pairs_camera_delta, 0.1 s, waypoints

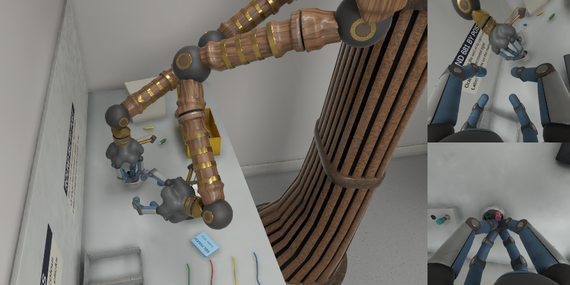R -318 127 1431, 0 75 66, -31 63 -72, 9, tips 0 -16 179, 14 0 180, 0 13 180, -15 0 179. L -200 155 1186, -75 -12 65, 63 -45 63, 79, tips 0 50 179, 50 0 179, 0 -49 179, -50 0 179. Base. Camera 1100, 5 -76 -65

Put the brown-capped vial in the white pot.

R: position x=+0 y=-9 z=-6 grip=+9 thumb thumb_x=+0 thumb_y=-7 thumb_z=-1 index index_x=+7 index_y=+0 index_z=-1 middle middle_x=+0 middle_y=+8 middle_z=-1 ring ring_x=-7 ring_y=+0 ring_z=-1 | L: position x=+0 y=+0 z=+0 rotation rx=-0.6 ry=+0.2 rz=-0.1 grip=+1 thumb thumb_x=+0 thumb_y=+0 thumb_z=+1 index index_x=+1 index_y=+0 index_z=+0 middle middle_x=+0 middle_y=-1 middle_z=+1 ring ring_x=-1 ring_y=+0 ring_z=+0 | base forward=+0 left=+0 turn_left=+0.0
